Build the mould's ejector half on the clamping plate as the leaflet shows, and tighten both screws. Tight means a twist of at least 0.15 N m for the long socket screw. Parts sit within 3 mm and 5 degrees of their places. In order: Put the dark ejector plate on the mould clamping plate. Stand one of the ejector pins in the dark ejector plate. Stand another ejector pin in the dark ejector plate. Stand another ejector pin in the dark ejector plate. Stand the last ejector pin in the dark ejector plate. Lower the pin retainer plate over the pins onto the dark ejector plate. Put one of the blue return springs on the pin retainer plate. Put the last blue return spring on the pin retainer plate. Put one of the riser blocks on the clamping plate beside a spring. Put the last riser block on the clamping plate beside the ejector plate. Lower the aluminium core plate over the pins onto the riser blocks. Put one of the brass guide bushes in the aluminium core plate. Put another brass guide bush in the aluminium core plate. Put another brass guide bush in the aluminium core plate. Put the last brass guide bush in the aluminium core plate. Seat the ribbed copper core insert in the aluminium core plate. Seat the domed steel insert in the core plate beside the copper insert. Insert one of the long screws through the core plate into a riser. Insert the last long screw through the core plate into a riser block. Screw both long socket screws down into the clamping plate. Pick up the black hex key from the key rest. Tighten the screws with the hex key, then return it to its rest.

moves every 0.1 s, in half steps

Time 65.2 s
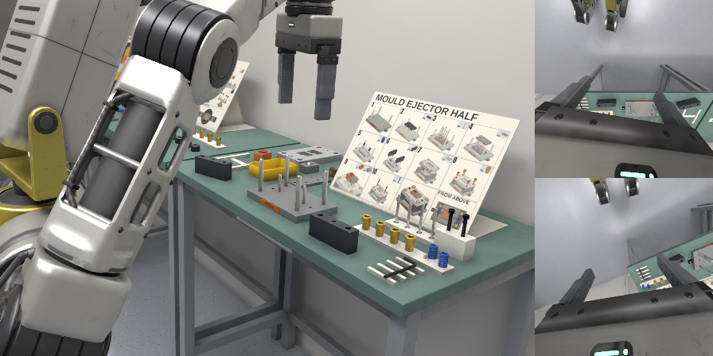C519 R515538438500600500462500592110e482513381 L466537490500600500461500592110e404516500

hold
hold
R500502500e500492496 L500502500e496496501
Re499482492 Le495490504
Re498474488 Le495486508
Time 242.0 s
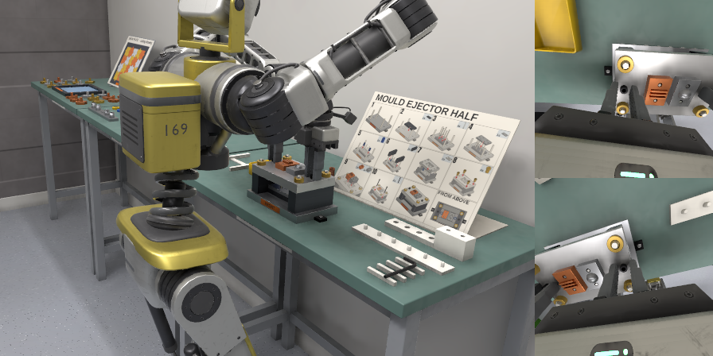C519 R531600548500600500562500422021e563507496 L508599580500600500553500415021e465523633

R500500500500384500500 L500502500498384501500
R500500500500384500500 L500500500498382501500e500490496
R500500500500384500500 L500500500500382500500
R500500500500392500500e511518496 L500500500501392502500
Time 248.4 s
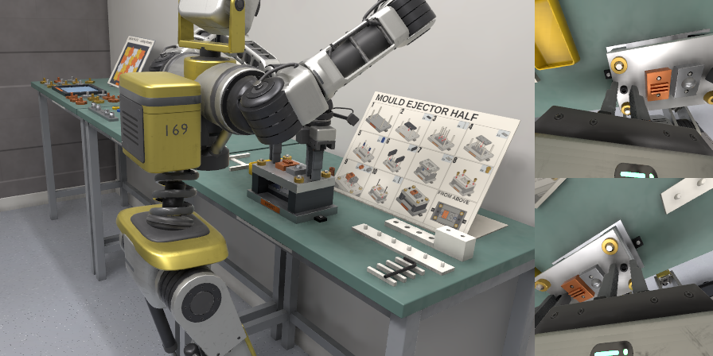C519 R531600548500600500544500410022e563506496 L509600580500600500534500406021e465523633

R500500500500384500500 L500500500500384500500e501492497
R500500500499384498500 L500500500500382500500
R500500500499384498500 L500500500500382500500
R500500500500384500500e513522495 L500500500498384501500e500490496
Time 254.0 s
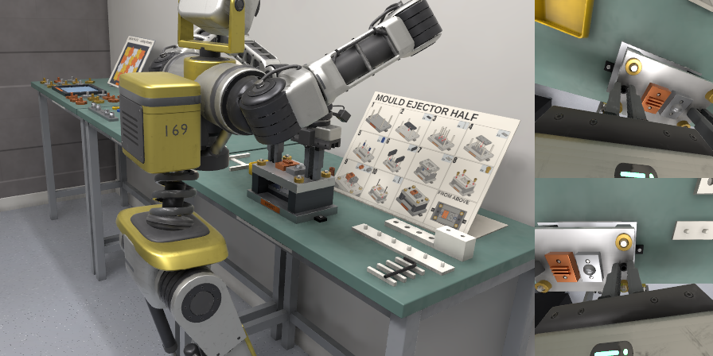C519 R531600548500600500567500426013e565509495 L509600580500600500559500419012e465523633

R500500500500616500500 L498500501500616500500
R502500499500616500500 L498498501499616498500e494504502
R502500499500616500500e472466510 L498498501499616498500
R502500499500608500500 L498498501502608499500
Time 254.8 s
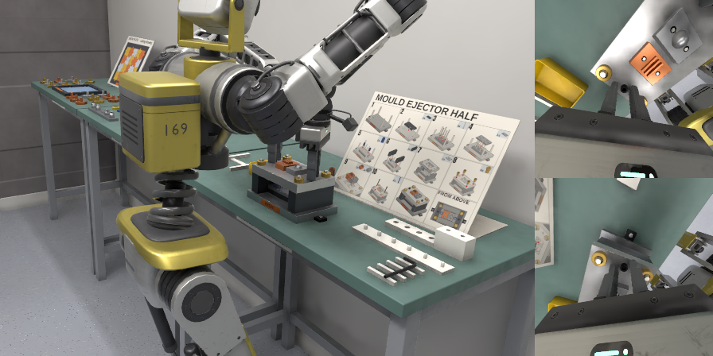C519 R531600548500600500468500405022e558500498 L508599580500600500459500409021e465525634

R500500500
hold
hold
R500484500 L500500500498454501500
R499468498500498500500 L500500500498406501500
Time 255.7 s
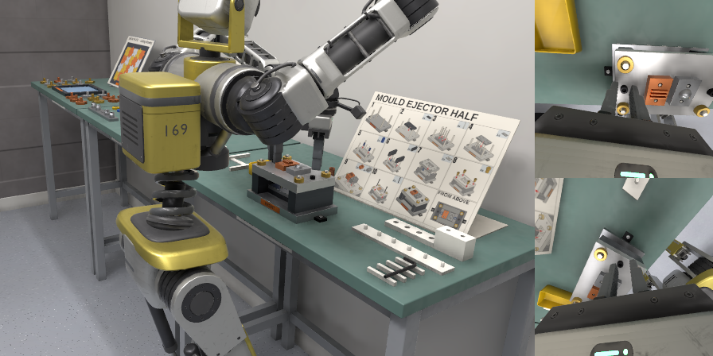C519 R533592545496600498489497401022e562501489 L508600580500600500552500415021e465523634

R525510457495432515500 L500500500500386500500
R525512459497430516500 L500500500498386501500
R525512459500430517500 L500500500498384501500e500490496
R525512459500430517500 L500500500501400502486
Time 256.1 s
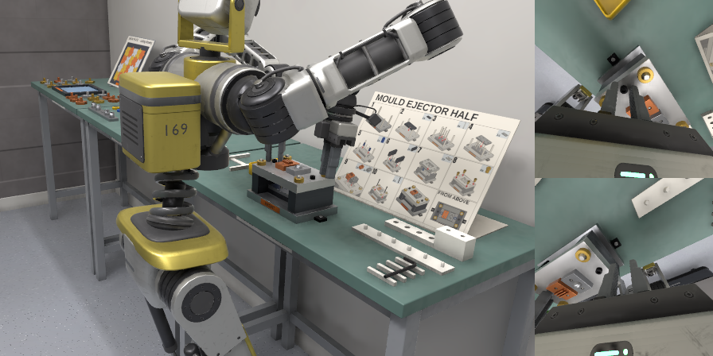C519 R539595536487599491539497408022e570511479 L508600580500600499599500483021e465521633

R525510457502430518500 L499500498501482502500
R525510459503430520500 L500500500500570500500
R525512459504430522500 L500500500500612500500
R525512459506432523500e511534460 L500500500500620500500e499504503
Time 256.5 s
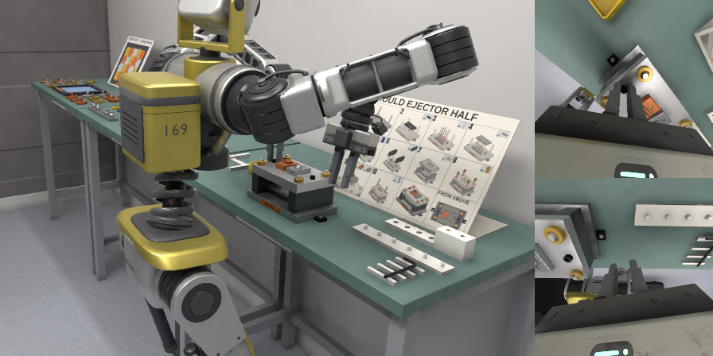C519 R544597527478596484579508440022e575520470 L508600580500600500590500457013e465523633

R525510457509432524500e507528461 L500500500500622500500
R525510457509432524500 L500500500500622500500
R525510459512432526500 L500500500500622500500
R525510459512434527500 L500500500499622498500e497506503
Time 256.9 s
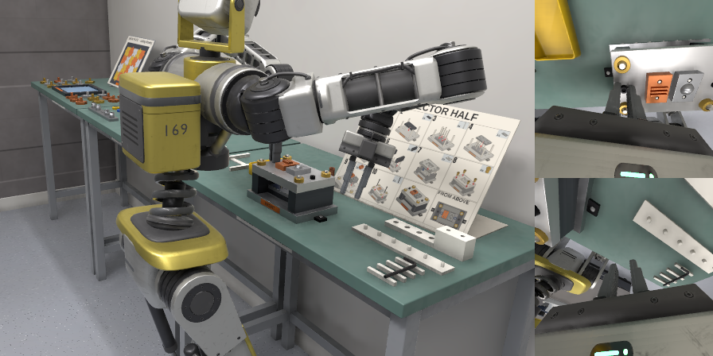C519 R549599518470593478595528486022e576527461 L509600580499600500523500403013e465524634

R525510459515436529500 L498500501499622498500
R525510459516436530497 L500500500500620500500
R525510459517436530500 L501500502502620499500e500506500
R525510459518436532500 L500500500500622500500
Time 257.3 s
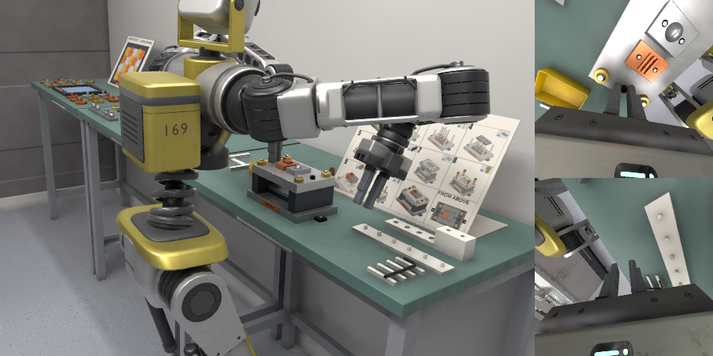C519 R555601509461588473582547534019e576533454 L508600580500600500438500421012e465525634

R525510459521438533500 L500500500500620500500
R525510459521440533500e496516478 L500500500500620500500e499504503
R525510459523440534500 L500500500500622500500
R525510459524440536500 L500500500500622500500e499504503
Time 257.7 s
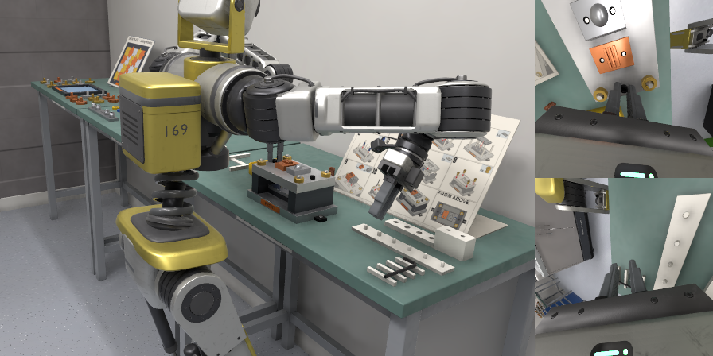C519 R560603500453582467544554571019e576538449 L508599580500600500400500499012e465527634

R525510459526442535500 L500500500500620500500
R525508459527444537500 L500500500500620500500e500500500
R525508459527446539500 L500500500500622500500
R525510459529446538500 L500500500500622500500
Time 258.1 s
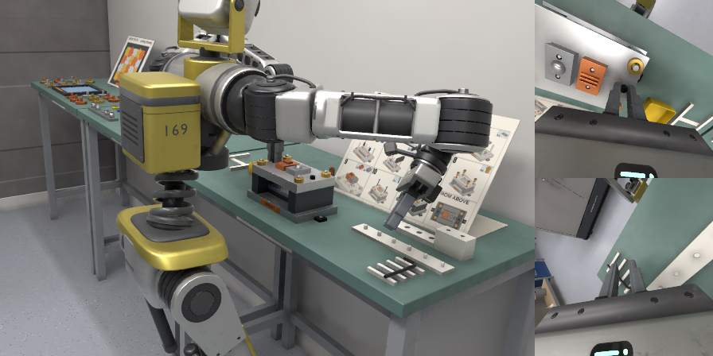C519 R566605490446575462496543590019e575542446 L509599580500600500437500577013e464527635

R525510459530448540500 L500500500500622500500
R525512459532450541500 L498500501502612499500e500502500
R526522461532452539500 L500500500502572499500
R523534464528458536500 L501500502500528500510
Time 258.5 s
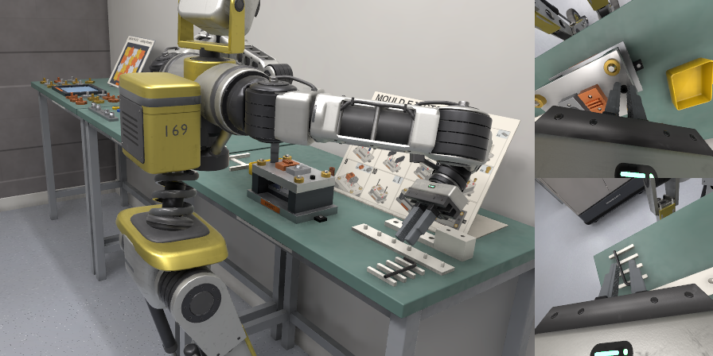C519 R571609482440568457454514588019e574547444 L508599580500600500506500600013e464529635

R515538477520472525500 L501500502500504500508
R507534489509486512500e502510510
R501522497e504500511 L499500498500500500500
Re501498504
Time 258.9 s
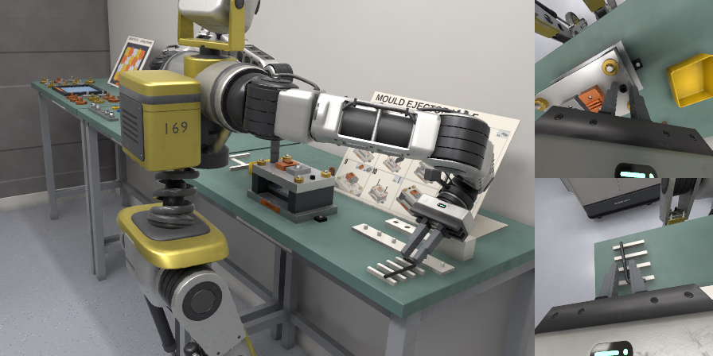C519 R573615478438564455442500581019e575549446 L508599580500600500508500600021e464528635

hold
hold
hold
hold
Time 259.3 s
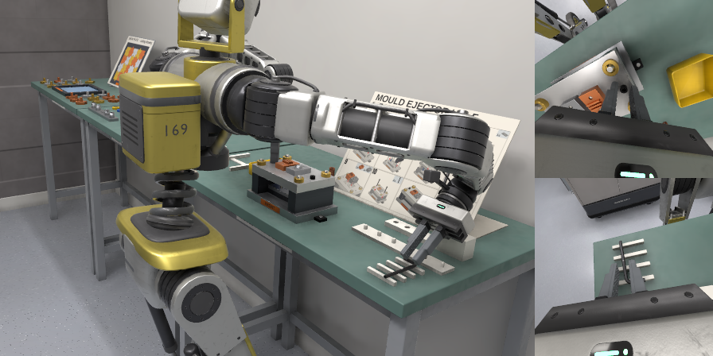C519 R573616478438564455442500581019e575550446 L508599580500600500508500600021e464529635

R502510499 L500482500
R504520499 L499462503
R502524499 L491442516500496500500
R500520500 L478430534500492500500
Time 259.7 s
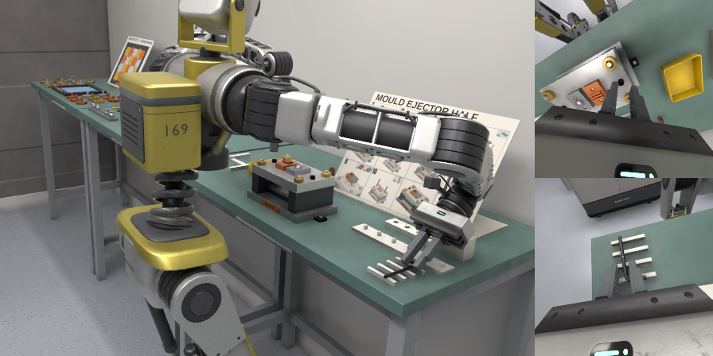C519 R574620478438564455442500581019e575551447 L507590582500600500506500600021e461526635

R500512500 L460436564500486500500
R500504500502500499482 L446452590500482500500e373516509
L436460605500478500500e363532499
L436464603501478502500e378544492
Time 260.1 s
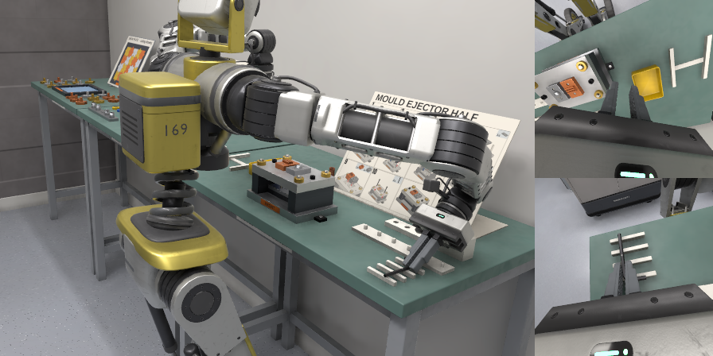C519 R574620478438565456442500581007e575552448 L495579601501600500492500600021e435529637

L447480588501482502500e410542487
L459498567501486502500
L475518541501490502500
L490530519
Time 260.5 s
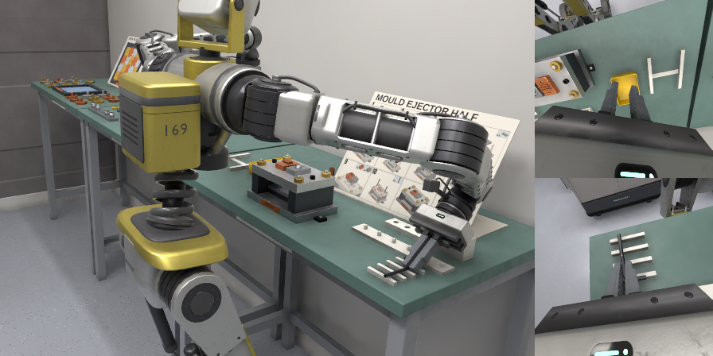C519 R574620478438565456442500581007e575552448 L488580613500600499483501599021e420537634

L498524507
hold
hold
hold
R500484500
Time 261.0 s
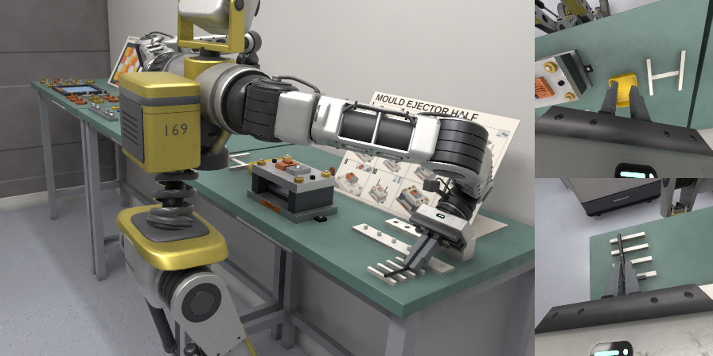C519 R574620478438565456442500581007e575552448 L488582614500600500483500599021e419538634

R499466503497502497500
R489448517488512490500
R478440534476522481500e505464509
R471446549466534472500e509456524 Le500500500
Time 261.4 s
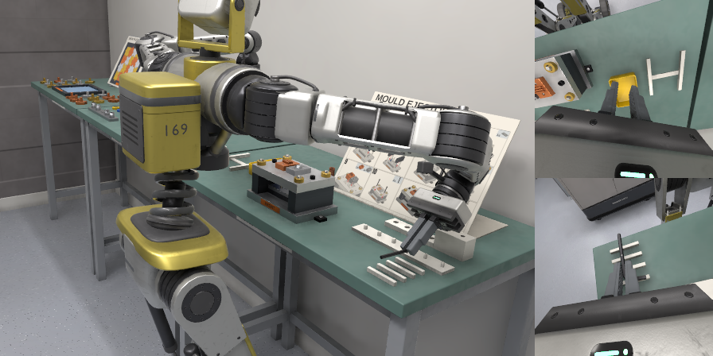C519 R571611482439565455449512585007e575547447 L488582614500600500483500599021e419538634

R466460557461542463500e511462534 Le500500500
R463468561458544460500e509472537
R461470561458546460500e508472546
R461470561460548461500
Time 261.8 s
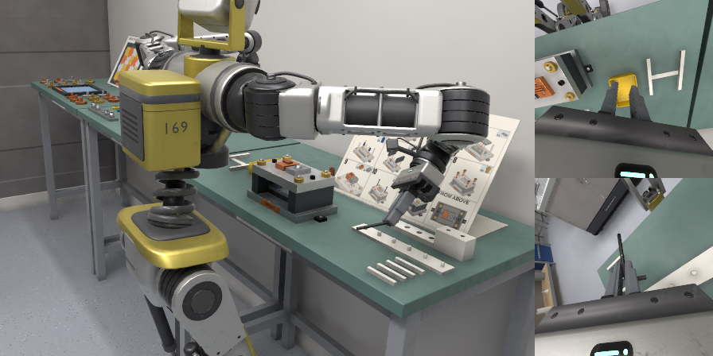C519 R564603495444568453486548587007e577539455 L488582614500600500483500599021e419538634

R463468561459548460500
R463468561461548459500
R461470561461548459500
R463470561461548459500
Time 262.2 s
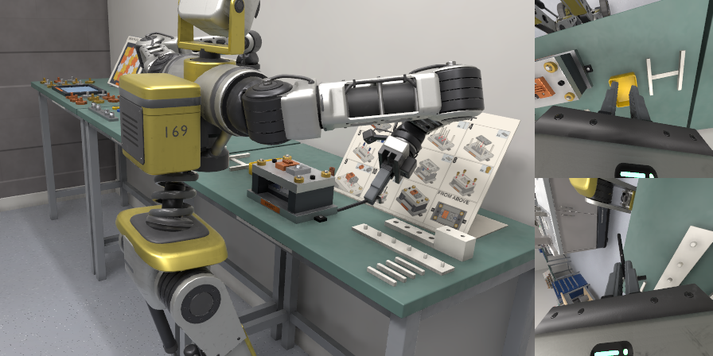C519 R555596508448571452532568566007e578532467 L488582614500600500483500599021e419538634

R463470561463550458500e491456563
R463470561466550459500e486452565
R463468561466550459500e484464566
R461468561465550457500
